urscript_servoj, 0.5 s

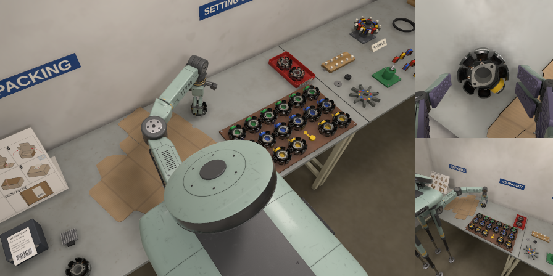R joints 0 99 89 65 82 95 65, 767 -342 54, 1 0 -100, -77 64 -1, 93. Torso joints 566. Base. Camera -119 190 1225, 48 -31 -82, -55 -83 0
servoj([-0.0085, 1.7327, 1.5495, 1.1315, 1.4377, 1.6549, 1.1387])
rq_move(58)
set_torso([0.566])
set_base([0.000, 0.000, 0.0000])

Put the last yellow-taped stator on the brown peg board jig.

servoj([-0.0167, 1.6907, 1.5763, 1.1554, 1.4632, 1.6115, 1.1282])
set_base([0.000, 0.000, -0.0001])
